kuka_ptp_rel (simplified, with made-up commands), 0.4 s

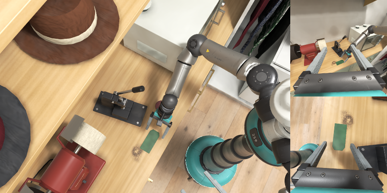R joints 61 59 -106 102 -125 26 14, 394 -178 57, 34 36 -87, 72 -69 0, 80. L joints 39 37 9 127 -79 88 -4, 360 99 523, 33 -89 -31, -92 -38 10, 80. Torso joints 477. Camera 524 79 1397, -9 -32 -94, -97 24 1

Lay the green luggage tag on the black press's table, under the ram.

R: PTP_REL {A1 -0.98, A2 -2.96, A3 -1.39, A4 -3.86, A5 -2.64, A6 -2.20, A7 3.49}
L: PTP_REL {A1 0.53, A2 0.10, A3 -0.16, A4 -0.18, A5 0.11, A6 0.06, A7 0.28}
SET_torso({t1 -2.3})
